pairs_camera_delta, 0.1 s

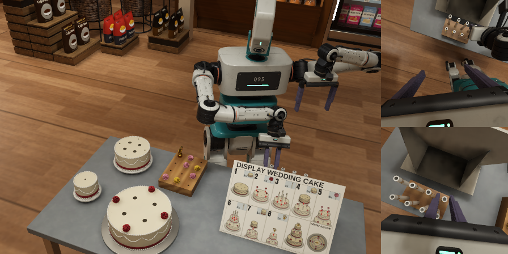R 344 197 1526, -8 98 20, -99 -9 5, 30. L 532 -84 1540, -4 81 59, -99 3 -12, 128. Base. Camera 1979, 4 -81 -59

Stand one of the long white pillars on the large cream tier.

R: grip=-22 | L: position x=+0 y=+0 z=+0 | base forward=+0 left=+0 turn_left=+0.0
